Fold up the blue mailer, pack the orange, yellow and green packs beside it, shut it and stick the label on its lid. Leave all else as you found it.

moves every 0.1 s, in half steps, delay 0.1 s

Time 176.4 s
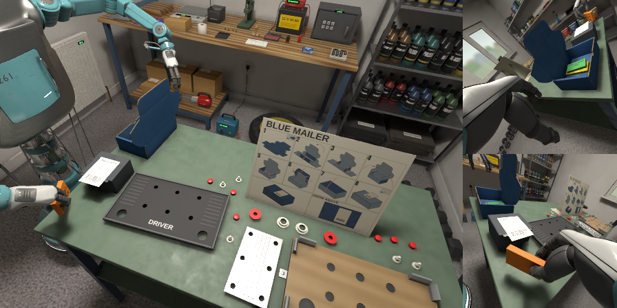C545 R380655353492593536598500522009t515534624i522558626m504559625e290615328 L440642511508598484454518587080t515501624i521406626m504406626e366576570

Re499444464
Re502446468
Re505450474
Re506454477
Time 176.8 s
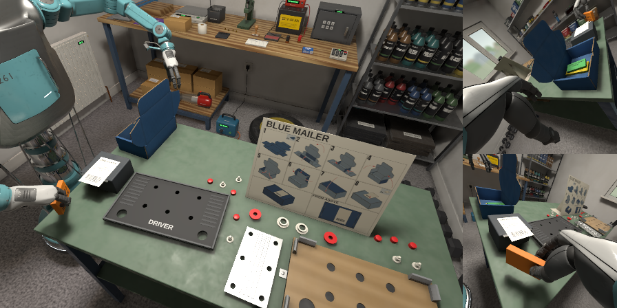C545 R380655354492593536598500522009t515534624i522558626m504559625e290604321 L440642511508598484454518587080t515501624i521406626m504406626e366576570

Re509456480
Re510460483
Re509464486
Re509466489
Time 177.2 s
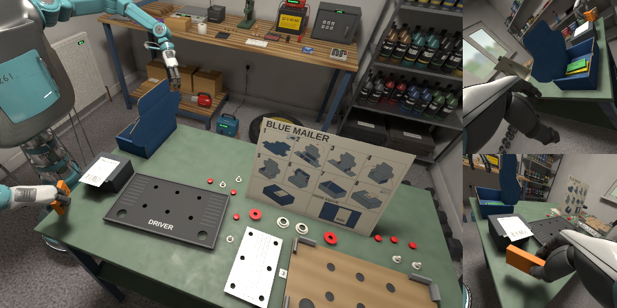C545 R380655353492593536598500522009t515534624i522558626m504559625e292595317 L440642511508598484454518587080t515501624i521406626m504406626e366576570

Re511468490
Re513468491
R499488502501502498500
R497450512501506489500
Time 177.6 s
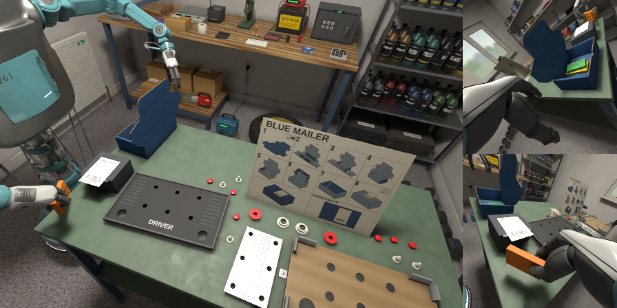C545 R380654353492593536598500522009t515534624i522558626m504559625e294588315 L440642511508598484454518587080t515501624i521406626m504406626e366576570

R497426530499510482500
R506438558499512478500
R517462583499512478500
R524474597499510478500
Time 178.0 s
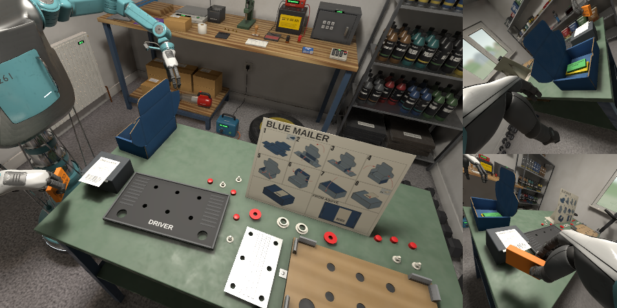C545 R381642362507593536598487515009t515534624i522558626m504559625e290585315 L440642511508598484454518587080t515501624i521406626m504406626e366576570

R525478599500510476500
R530488597502512477500
R535498596502512477500
R538502595500514476500e551598548
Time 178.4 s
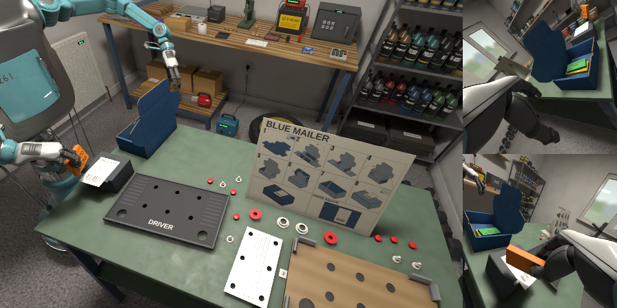C545 R388639383525590535595471507009t515534624i522558626m504559625e298600319 L440642511508598484454518587080t515501624i521406626m504406626e366576570

R538502595500514476500
R535502596500512476500t502512496m501497499
R536504594498512475500
R539506593498512475500
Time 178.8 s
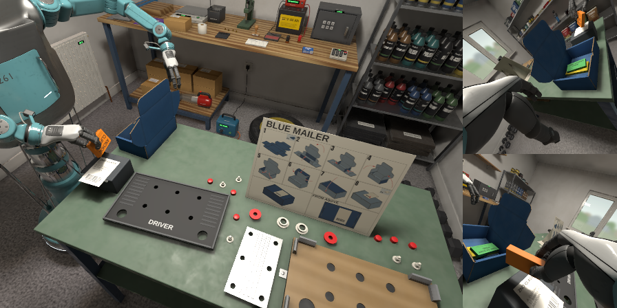C545 R396639403543584532589455499009t515534624i522558626m504559625e307621335 L440642511508598484454518587080t515501624i521406626m504406626e366576570

R541510592499512478500e536576603
R547516590499512478500e533564605
R553520586500512476500e526554611
R554522584498512475500e523544612
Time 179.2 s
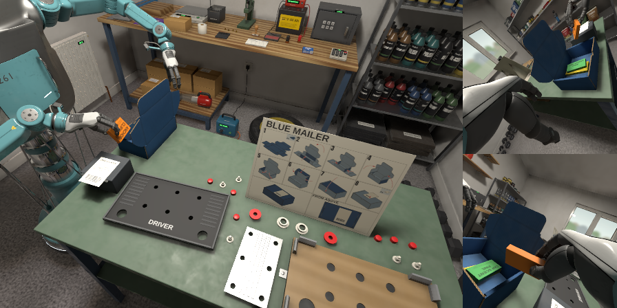C545 R406641423559576527580441491009t515534624i522558626m505559625e314636358 L440642511508598484454518587080t515501624i521406626m504406626e366576570

R554524584497512477500e528528606
R554524584499512478500e531518605
R547520575499510478500e527508594
R527512546
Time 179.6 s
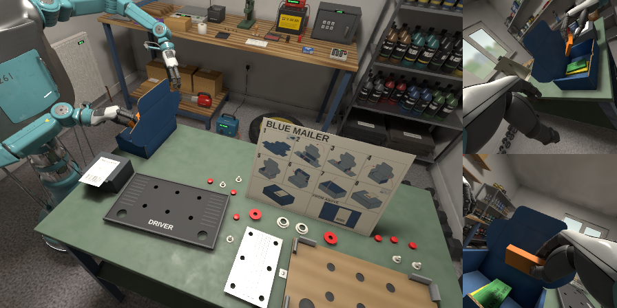C545 R418646440573565521568428484009t515534624i522558626m505559625e320640380 L440642511508598484454518587080t515501624i521406626m504406626e366576570

R510504516
hold
hold
hold
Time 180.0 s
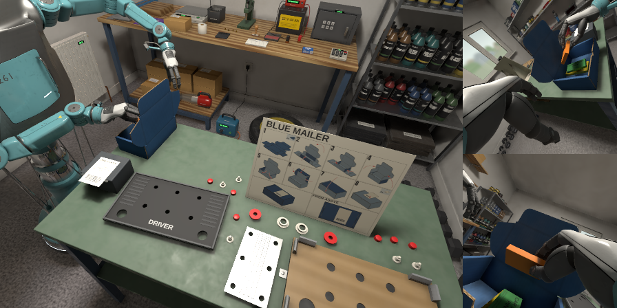C545 R420647444576562520565426484009t515534624i522558626m505559625e321640382 L440642511508598484454518587080t515501624i521406626m504406626e366576570

R502528490
R505554480
R505562476
R505552480
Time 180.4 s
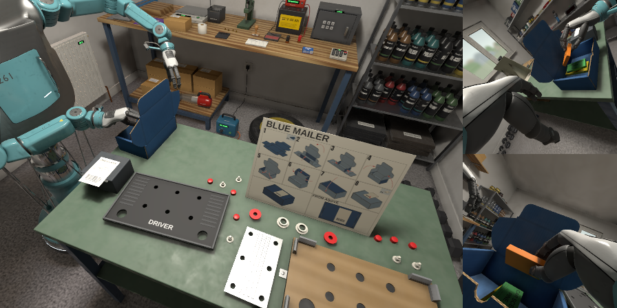C545 R421654442576562520565426484009t515534624i522558626m505559625e319640381 L440642511508598484454518587080t515501624i521406626m504406626e366576570

R503540488
R503528495
R503516499
R502506501
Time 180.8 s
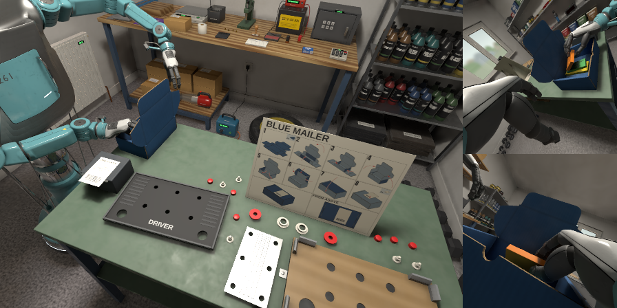C545 R422662439576562520565426484009t515534624i522558626m505559625e319640382 L440642511508598484454518587080t515501624i521406626m504406626e366576570

hold
hold
Rt502509498i499494498m500497499
R500500500t501503500i500498500m500499500
Rt500499500i500501500m500501500
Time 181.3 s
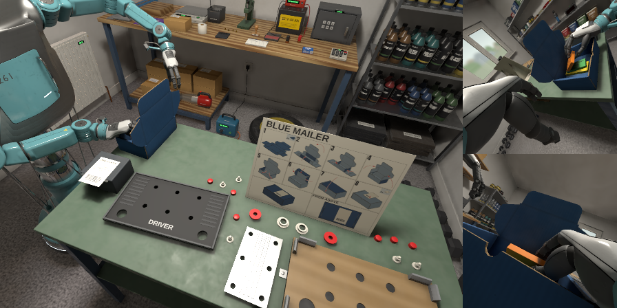C545 R422662439576562520565426484010t516534624i521558626m505559625e319640382 L440642511508598484454518587080t515501624i521406626m504406626e366576570

Rt500499500i500501500m500502500
Rt500498499i500502499
Ri500502500m500503500
Rt500495500i500507500m500506500
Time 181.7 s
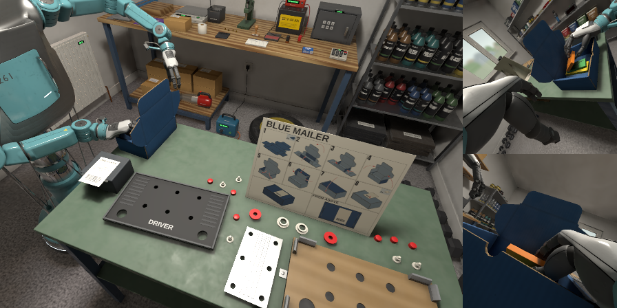C545 R422662439576562520565426484014t516532624i522560625m505561625e319640382 L440642511508598484454518587080t515501624i521406626m504406626e366576570

Rt500490500i500512500m500511500
Rt500486500i500515500m500514500
hold
hold
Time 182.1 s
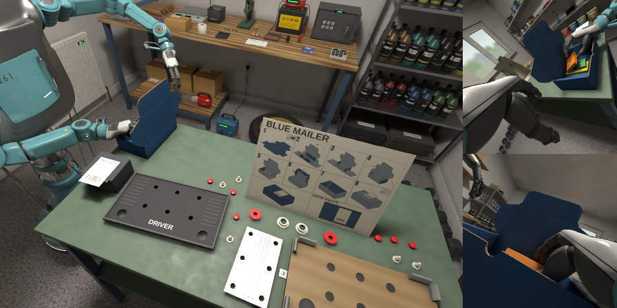C545 R422662439576562520565426484038t515520624i522573626m505573625e319640382 L440642511508598484454518587080t515501624i521406626m504406626e366576570

hold
Rt500499500i499500500
hold
hold
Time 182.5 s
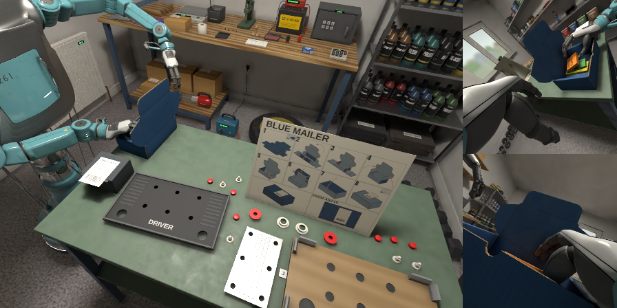C545 R422662439576562520565426484045t515516624i521577626m505577625e319640382 L440642511508598484454518587080t515501624i521406626m504406626e366576570

R497496501
R492492503501500503500
R490490502502500505500
R490492502502500505500
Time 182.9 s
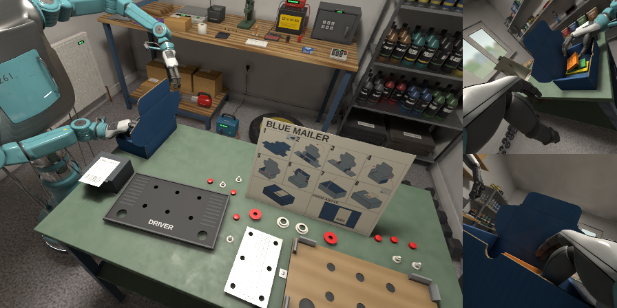C545 R421661440575563520566427484046t515516624i521576626m505577625e318641382 L440642511508598484454518587080t515501624i521406626m504406626e366576570

R493498501503500508500
R497502501503500512500
R500506500502500514500e509498495
R502506501503500512500t500501500
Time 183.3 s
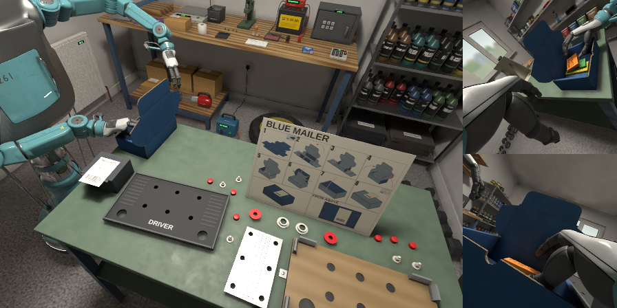C545 R420661440570568521571432482046t515516624i521576626m505577625e318641381 L440642511508598484454518587080t515501624i521406626m504406626e366576570

R503510499503500512500
R503510499502500510500
R500512500502500510500
R497512501502500510500
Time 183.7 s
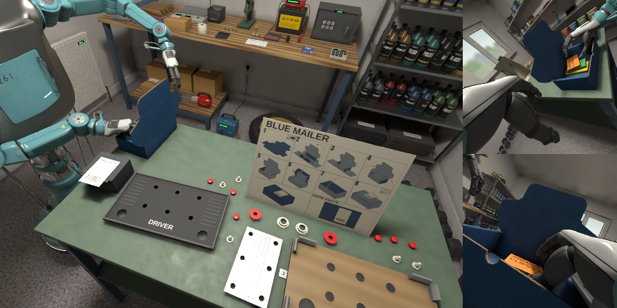C545 R420663440564573522577438481045t515517624i521576626m505577625e319640381 L440642511508598484454518587080t515501624i521406626m504406626e366576570

R493508501503500508500
R488502503503500508500
R488496503501500507500
R492490503501500507500
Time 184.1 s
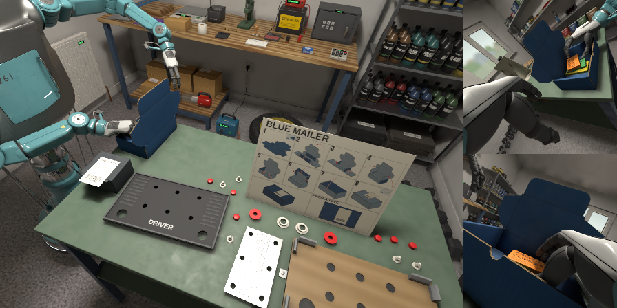C545 R418664440560577524580444480045t515517624i521576626m505577625e319641380 L440642511508598484454518587080t515501624i521406626m504406626e366576570

hold
hold
hold
R503460497 L523498480496490514500
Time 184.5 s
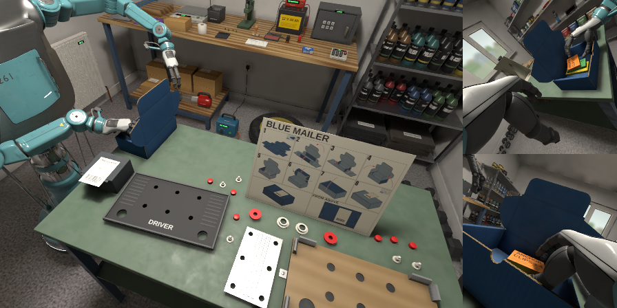C545 R417663441558578524582446480045t515517624i521576626m505577625e319640380 L440642511508598484454518587080t515501624i521406626m504406626e366576570

R504424495e522488486 L545496459491482524500
R502424496499500506500e529486485 L558496450490478531500
R495444497496498514500 L557496452490476531500
R485470500495496526500 L556496451490476531500
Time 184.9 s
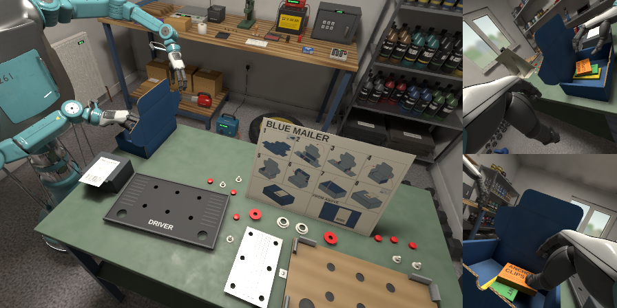C545 R417651440555580524583448480045t515517624i521576626m505577625e324638378 L448641503493597478440513579080t515501624i521406626m504406626e378583561

R476490500493494534500 L553496452490476531500
R472502498491494538500 L553498452490478531500
R472504498491494540500 L555498453489478528500
R474504499491494540500 L549498456491480524500
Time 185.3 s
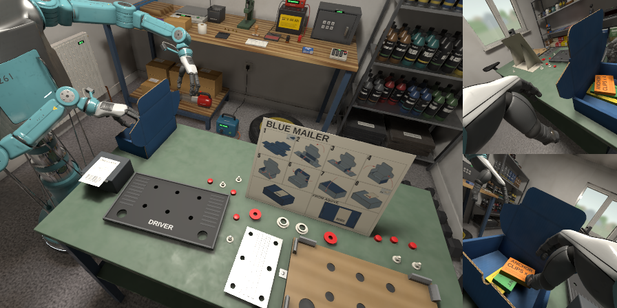C545 R411649439533592521594469486045t515517624i521576626m505577625e329635378 L459641493475591468426503567080t515501624i521406626m504406626e390587547

R473504501491494538500 L542498462492482523500
R472504498491494538500 L539500467494482522500
R474504499491494538500e534478513 L534500465495484520500
R474506499491494540500e537474510 L508506453497490512500
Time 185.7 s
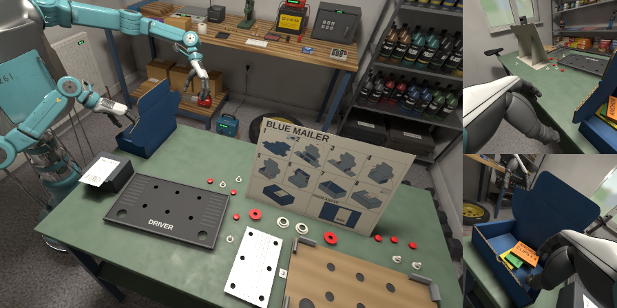C545 R404650439506599515600496492045t515517624i521576626m505577625e336632381 L468640484465584459418493557080t515501624i521406626m504406626e398589533

R476510500492494536500e539470502 L484512444
R482538501495496524500e516488494 L477514454
R494568499e489508495 L485508471e497498507
R498588499498500504500e475520497 L493504486
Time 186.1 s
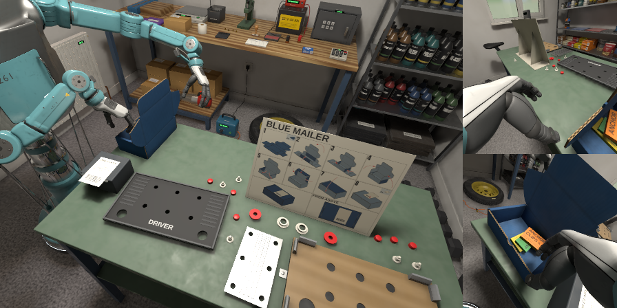C545 R399656439484598510598517495045t515517624i521576626m505577625e339629381 L466642474463582457417491554080t515501624i521406626m504406626e398589533

R500588500e474518499 L498500495
R500570500
R500546500
R500530500
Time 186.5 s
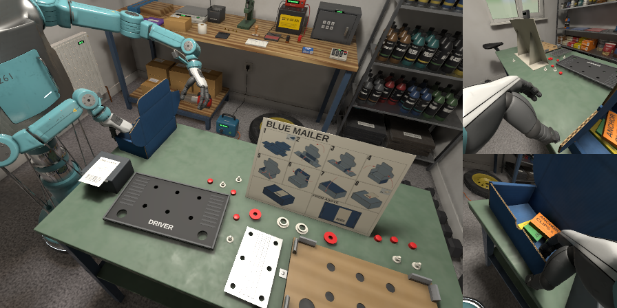C545 R399672439483598509598517495044t515517624i521576626m505576625e335632381 L465642473463582457417491554080t515501624i521406626m504406626e398589533

R496526500m499502501
R494526499i501503500
Rm500505502
Ri501505501m500506502
